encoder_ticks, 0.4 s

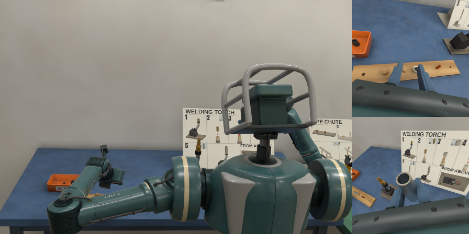R joints 71 21 -29 108 -130 96 22, 546 -82 295, 71 44 -54, 53 -85 1, 25. L joints 114 111 -113 125 -96 40 -2, 424 419 90, 77 -22 -59, -28 -96 -1, 33. Torso joints 264. Base. Camera -1068 371 766, 96 -11 -27, -10 -99 5
2856,2289,1721,3279,574,3138,2297,25,3343,3306,760,3465,953,2507,2027,33,264,0,0,2048

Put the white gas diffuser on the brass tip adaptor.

2858,2289,1721,3278,575,3140,2297,0,3332,3332,722,3505,910,2474,2043,33,263,0,0,2048
